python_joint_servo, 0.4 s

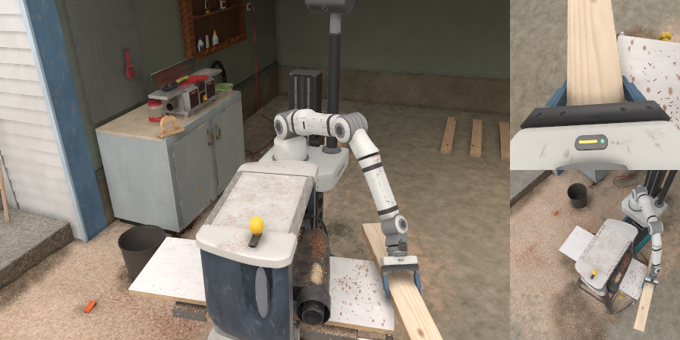R joints -54 69 75 78 -20 124, 569 580 785, 62 29 -72, 43 -90 1, 89. Torso joints 551. Camera 1772 660 1824, -80 -39 -45, -42 91 -5
arm.servo_j([-0.948, 1.209, 1.316, 1.356, -0.351, 2.169])
arm.gripper.move(0.089)
torso.move(0.551)

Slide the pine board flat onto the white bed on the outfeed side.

arm.servo_j([-0.877, 1.147, 1.472, 1.322, -0.460, 2.357])
arm.gripper.move(0.079)
